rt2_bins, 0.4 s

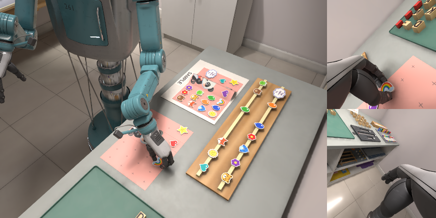R 457 -121 171, 0 0 -100, 100 0 0, 96, tips 15 -12 123, 21 106 124, 4 106 125. L 486 445 19, -1 0 -100, -34 -94 0, 20, tips 14 -25 125, 21 -61 125, 4 -60 126. Base. Camera 915 604 781, -65 -22 -73, -32 95 0

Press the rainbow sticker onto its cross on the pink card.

0 128 128 128 128 128 128 0 128 128 128 128 128 128 128 128 128 128 128 128 128 128 128 240 128 128 128 128 128 128 128 128 128 128 128 128
